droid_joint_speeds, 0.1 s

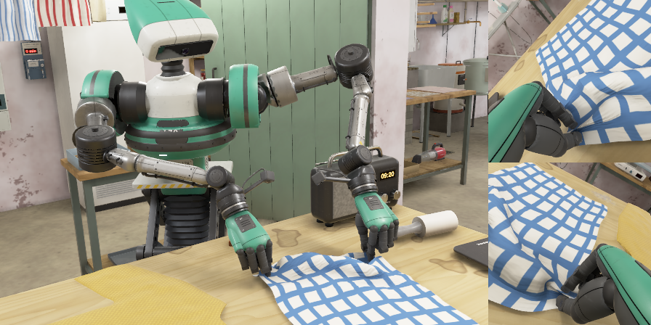R joints 81 -10 -95 64 -128 52 -114, 483 260 895, -9 19 -98, 90 43 0, 0, tips 16 31 124, 17 48 124, 6 43 73, -10 40 66, -21 39 59. L joints 11 109 -40 114 51 -28 70, 413 491 896, 0 0 -100, -94 -35 0, 0, tips 15 -33 125, 17 -51 125, 6 -43 74, -9 -40 66, -22 -39 60. Torso joints 285. Camera 1465 299 1396, -96 -7 -25, -7 100 -4

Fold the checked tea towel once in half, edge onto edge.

[0.00, 0.01, 0.00, 0.03, -0.01, 0.01, 0.02, 1.00, 0.002, 0.044, -0.013, 0.012, -0.047, -0.015, 0.000, 0.000, 0.000, 0.000, 0.000, 0.000, 0.002, 0.000, -0.014, 0.01, 0.02, -0.02, 0.02, -0.02, 0.00, 0.02, 1.00, 0.011, -0.059, -0.020, 0.011, 0.063, -0.021, 0.000, 0.000, -0.020, 0.000, 0.010, -0.020, 0.006, 0.003, -0.028, 0.000]
